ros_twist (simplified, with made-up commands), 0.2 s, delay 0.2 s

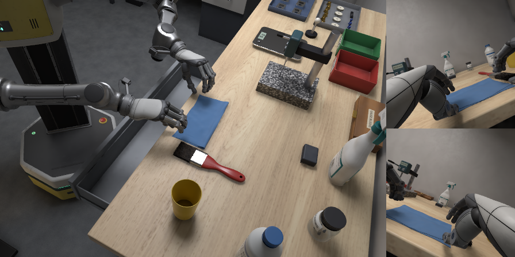R 595 436 947, 20 65 -74, 55 55 63, 32, tips 15 27 134, 25 75 135, 6 75 135, -11 75 131. L 464 556 944, 65 10 -76, -58 -58 -57, 32, tips 15 -27 134, 25 -75 135, 6 -74 135, -11 -75 131. Camera 1122 248 1618, -57 27 -78, 32 94 9

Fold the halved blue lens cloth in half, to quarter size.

right_twist: {linear: {x: -0.010, y: -0.014, z: 0.008}, angular: {x: -0.02, y: 0.01, z: -0.01}}
right_gripper: {position: 0.032}
right_thumb: {thumb_x: 0.000, thumb_y: 0.000, thumb_z: 0.000}
right_index: {index_x: 0.000, index_y: 0.000, index_z: 0.000}
right_middle: {middle_x: 0.000, middle_y: 0.000, middle_z: 0.000}
right_ring: {ring_x: 0.000, ring_y: 0.000, ring_z: 0.000}
left_twist: {linear: {x: -0.011, y: -0.013, z: 0.010}, angular: {x: -0.01, y: 0.03, z: 0.00}}
left_gripper: {position: 0.032}
left_thumb: {thumb_x: 0.000, thumb_y: 0.000, thumb_z: 0.000}
left_index: {index_x: 0.000, index_y: 0.000, index_z: 0.000}
left_middle: {middle_x: 0.000, middle_y: 0.000, middle_z: 0.000}
left_ring: {ring_x: 0.000, ring_y: 0.000, ring_z: 0.000}
